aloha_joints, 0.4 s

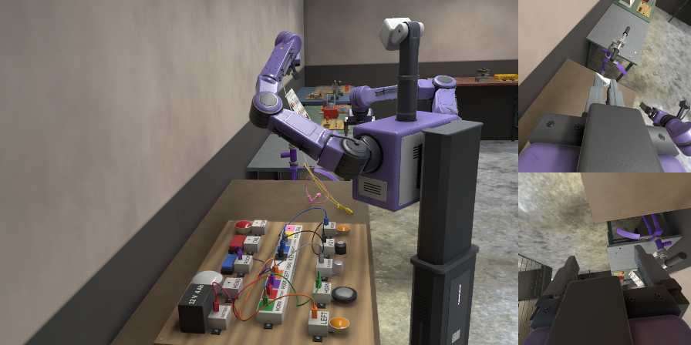R joints 131 58 66 127 -57 -123 -28, 466 -276 288, 39 -42 -82, 73 68 0, 94. L joints 120 31 104 83 -66 -79 53, 587 20 566, 67 -52 -52, -56 -82 11, 12. Torso joints 744. Base. Camera -845 1318 749, 75 -60 -29, -63 -77 -4
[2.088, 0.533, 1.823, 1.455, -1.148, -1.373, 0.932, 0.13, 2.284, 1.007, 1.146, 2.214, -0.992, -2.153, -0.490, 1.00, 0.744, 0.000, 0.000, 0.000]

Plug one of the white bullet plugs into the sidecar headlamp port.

[2.018, 0.476, 1.768, 1.279, -1.176, -1.351, 0.945, 0.00, 2.286, 1.008, 1.146, 2.215, -0.990, -2.154, -0.490, 1.00, 0.743, 0.000, 0.000, 0.000]
